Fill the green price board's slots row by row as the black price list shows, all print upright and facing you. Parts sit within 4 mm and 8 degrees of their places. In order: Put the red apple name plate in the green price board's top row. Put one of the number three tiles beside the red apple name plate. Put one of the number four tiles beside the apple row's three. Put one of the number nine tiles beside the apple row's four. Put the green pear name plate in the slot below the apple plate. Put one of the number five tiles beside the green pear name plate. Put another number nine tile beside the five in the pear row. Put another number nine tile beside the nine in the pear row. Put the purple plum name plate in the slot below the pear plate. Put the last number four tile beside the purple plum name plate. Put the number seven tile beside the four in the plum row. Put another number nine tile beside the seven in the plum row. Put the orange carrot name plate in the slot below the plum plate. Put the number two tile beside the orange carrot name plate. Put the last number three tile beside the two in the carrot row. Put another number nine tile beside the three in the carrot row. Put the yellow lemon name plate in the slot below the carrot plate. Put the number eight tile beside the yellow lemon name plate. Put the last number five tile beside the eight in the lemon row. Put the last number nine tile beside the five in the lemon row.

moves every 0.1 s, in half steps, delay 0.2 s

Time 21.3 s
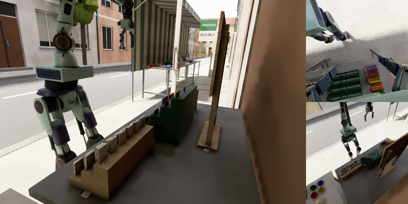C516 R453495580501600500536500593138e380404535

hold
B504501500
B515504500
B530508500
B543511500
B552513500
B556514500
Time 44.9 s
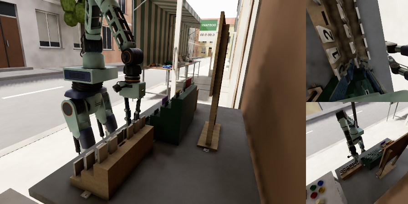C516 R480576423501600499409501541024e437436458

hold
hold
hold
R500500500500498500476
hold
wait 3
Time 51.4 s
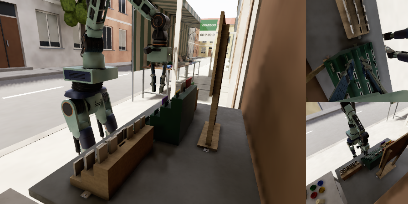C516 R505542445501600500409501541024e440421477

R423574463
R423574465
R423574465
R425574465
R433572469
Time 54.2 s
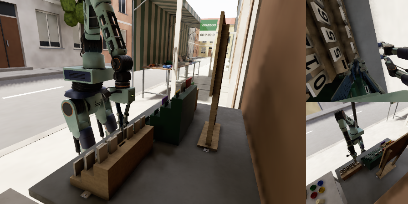C516 R470579428501600499409501541006e433434458

R563416521
R577422525
R579426525
R581426525
R579428525
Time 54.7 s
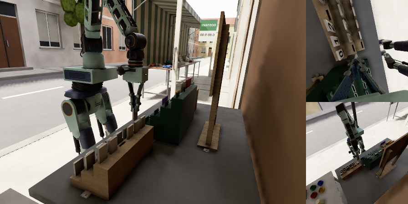C516 R487556434500600499409501541006e435424469

R583428525
R585430528
R587434528
R589438528
R587446528
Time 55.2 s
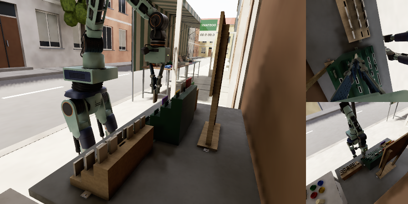C516 R507539440500600500409500541006e440422475

R585454528
R571470523
R557484518
R538500512
R520510505
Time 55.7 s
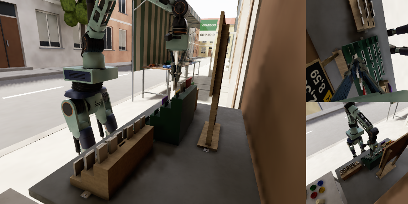C516 R529526448500600500409500541006e451426478

R506512500
hold
R500502500
hold
hold
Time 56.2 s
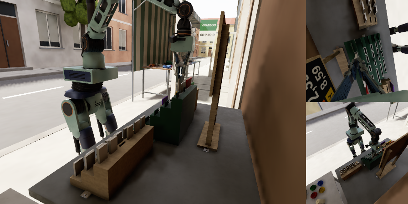C516 R533528449501600500409501541006e454429478

hold
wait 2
R498508498500500498500
R498516498
R498520500500500498500
R500522500
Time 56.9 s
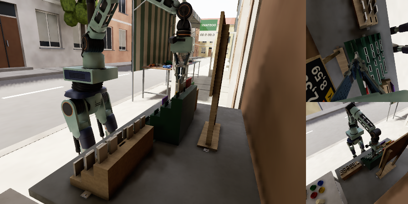C516 R533530449502600500409501541006e454429478

R500522500
R500520500
R502516500
R500510500
hold
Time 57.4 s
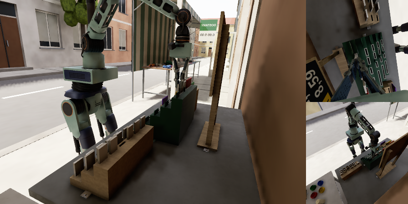C516 R532535449502600500409502541006e455430477

R500502500
hold
hold
R500502500500500500518
hold
hold
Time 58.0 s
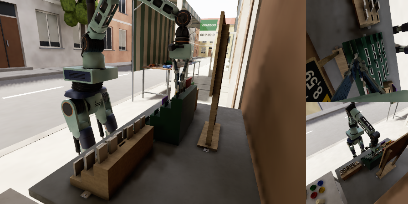C516 R532536449502600500409502541006e455430477

hold
hold
hold
R502488500
R502468502
R507452518
